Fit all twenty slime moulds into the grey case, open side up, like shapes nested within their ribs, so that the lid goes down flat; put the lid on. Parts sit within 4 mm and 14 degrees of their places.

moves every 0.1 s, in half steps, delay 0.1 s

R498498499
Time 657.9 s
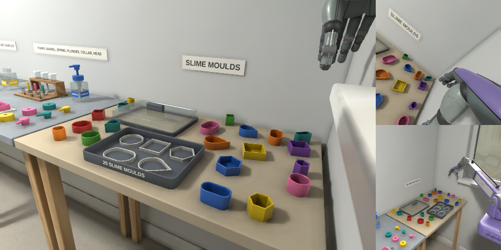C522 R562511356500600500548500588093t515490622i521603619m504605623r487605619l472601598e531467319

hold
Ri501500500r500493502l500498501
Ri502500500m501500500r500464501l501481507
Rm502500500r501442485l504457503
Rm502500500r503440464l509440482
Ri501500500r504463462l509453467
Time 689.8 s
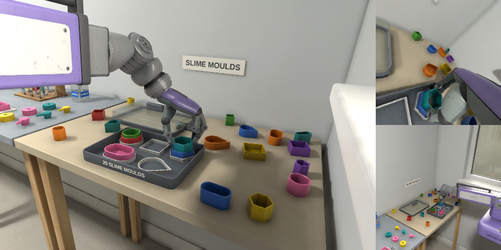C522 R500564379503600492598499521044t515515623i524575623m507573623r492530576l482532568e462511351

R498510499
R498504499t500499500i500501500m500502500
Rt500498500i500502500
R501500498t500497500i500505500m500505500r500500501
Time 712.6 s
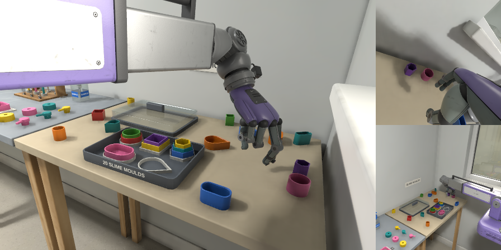C522 R542559357499600500554500416052t515514622i524581623m507581623r492532578l482532570e508507360

R578514459
R549520474
R522514487
hold
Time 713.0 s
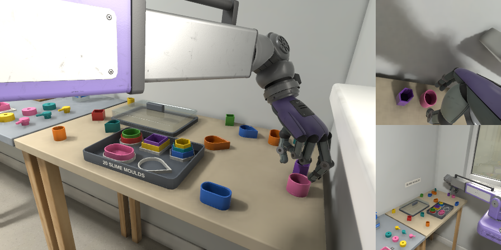C522 R559562349499600500553500415052t515514622i524581623m507581623r492532578l482532570e523510354

R500498497
hold
hold
R500508500501502498500
R500518500t500501500i499501500m500498500
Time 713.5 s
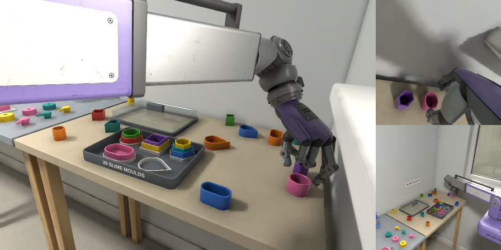C522 R560563348500600500553500415052t515514622i524581623m507581623r492532578l482532570e523510353

R498522499t500505500i499497500m500495500
R498520499i500494500m500495500
R498514499i500491500m500495500
Ri500495500m500495500
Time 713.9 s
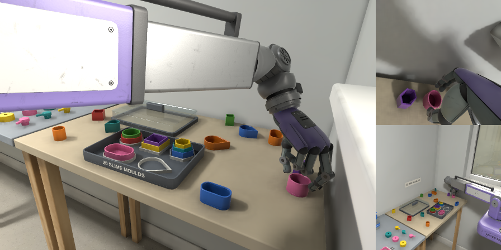C522 R560567348500600500552500415045t515517622i524578623m507577623r492532578l482532570e523514353

Ri500496500
Rt500501500
Rt500503500
R497496500t500505500
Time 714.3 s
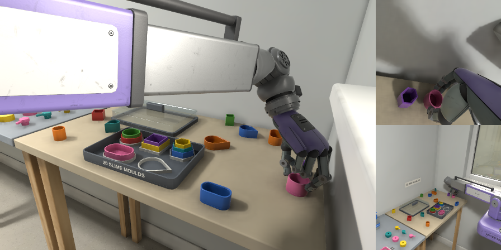C522 R560568348500600500552500415038t515519622i524572623m507572623r492532578l482532570e523515353

R485482505500496500500t500504499i500495499m500497499r500499499l501500500
R466462515500494500500t500507499i499493499m500495499r500499496l501499497
R434442530500488500500l502499496
R408430545500482500500t500508498m500496499r500499496
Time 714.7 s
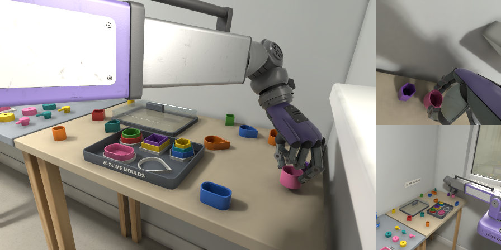C522 R555563350500600500554500416036t515520622i524570623m507571623r492531576l482531568e520512354

R388446554500480500500t501509498r500499496l502499496
R382474557500478500500t501508498r500499496l501499496
R378492559500478503500t501507499r500499496
R377498560500476503500r500499496l500500498
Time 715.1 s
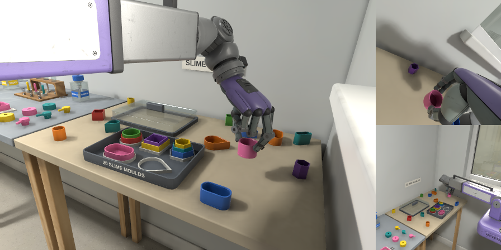C522 R532554362501600500567499425036t515520622i523570623m507571623r492530572l483530563e498503360

R377498560502478501500r500499496l500501499
R377500560502478501500
R378500559502476501500
R380500560502476501500
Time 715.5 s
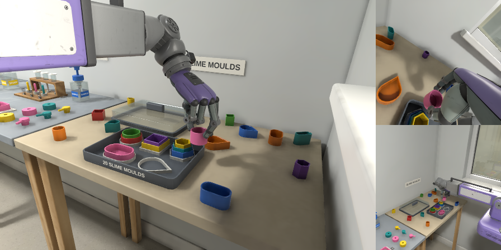C522 R507554374501600500578499437036t515519622i523570623m507571623r492529569l483531561e474503366

R380498560500478503500
R380498560500478503500
R381500559502478501500
R385500557502478501500t501507499i500496500m500498500r499501498
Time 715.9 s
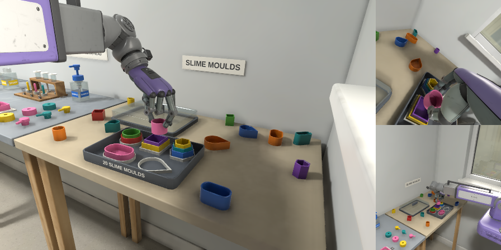C522 R482554387501600500587499451036t515519622i523570623m507571623r492529569l483531561e451503372

R408504545500482503500
R433508532500488503500
R464516517502494501500t500505499i500496499r500501500l501500502
R486520507t500504499i500497499r500500501l501500503
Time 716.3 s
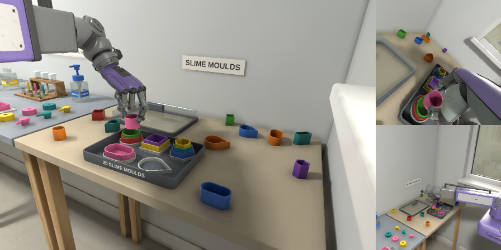C522 R464555395500600500592500461036t515519622i524570624m507571623r492529568l483531561e434504378

R500514500t500503499m500499499r500500502l501500504
Ri499498500r500500502l500501504
Rt501506499i499497500m500498499r500500502
Rt501509499i499496500m499497500r500500499l501500500
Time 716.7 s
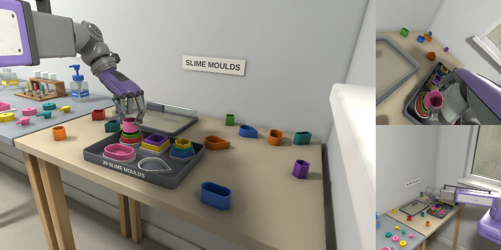C522 R463558396500600500592500461037t515519622i524570623m507571623r492530572l483531564e433506378

Ri499495499m499496499r500500496l501500498
R503500497r500499496l501500497
R503504497503500503500t501506499m500497499r500500496
R503510497504500501500t501505500i500496500m501498500r499500498l501500501
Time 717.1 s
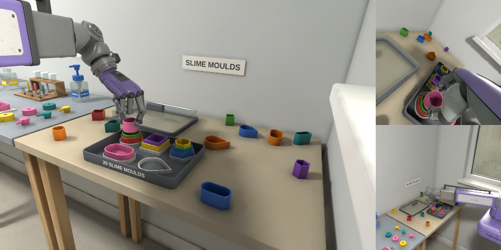C522 R464558396500600500592500461035t515520622i524570623m506571623r492529570l483531562e433506378

R503516497t500505499i500497500r499500500
R503522497t500503500i500498500m500499500l500500501
R501524498t500501500i500500499m499500500r501500500l500500499
R500520497t500500499l500500499
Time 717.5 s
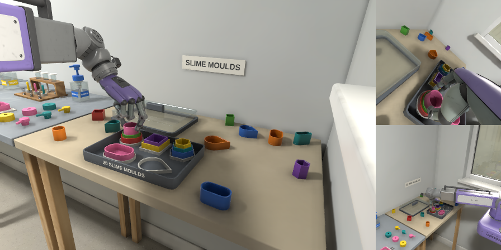C522 R464562396500600502592501461037t515519622i524570624m506571623r492529570l482531562e433509377

R500510497t500499500i499501500m500501500r500500499
Ri499501500
R501500498t500499500i500502500m500502499
Rt500496500i500505500m500505500r500500501l500500501
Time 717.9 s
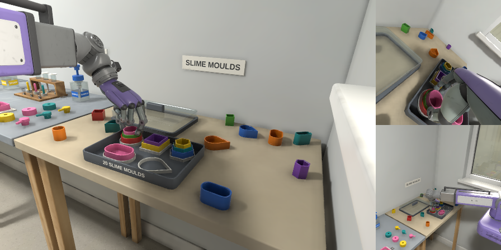C522 R464564396500600502592501461039t515517622i523571623m506572623r492529569l482531561e433511377

Rt500497500i500507500m500506500r500501503l500500502
Rt500499500r499502505
R501496498t500502500l500500505
R497482497r500501505l500501507
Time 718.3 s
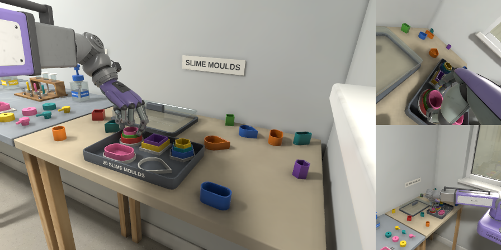C522 R464564396500600502592501461048t515515622i523578623m506578623r492531573l482531563e433511377

R489468498498500499500t500503500i500499500m500499500r500500504l500502507
R462464501t500505499i500497500m500497499r500500502l500501504
R434472504t500501500i500499500m500499500r500500501l500501502
R402486503
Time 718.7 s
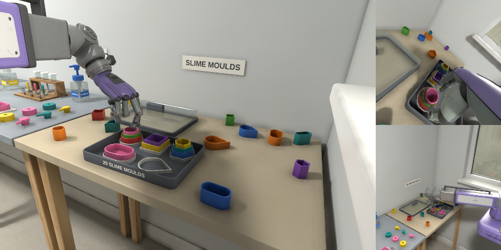C522 R458559396500600501592500461042t515519622i523577623m506576623r491531578l482532570e430507378

R380494505
R369498506499498502500
R369498506
R374502505
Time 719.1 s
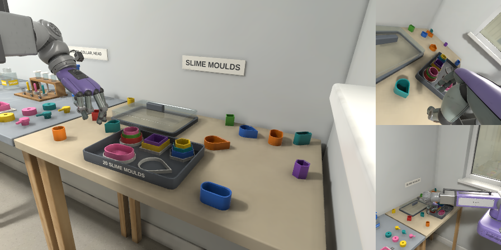C522 R434557397501600501592499462044t515518622i523577623m506577623r492531578l482532570e411506379

R387508503499500502500
R416518502
R446522501
R475516502
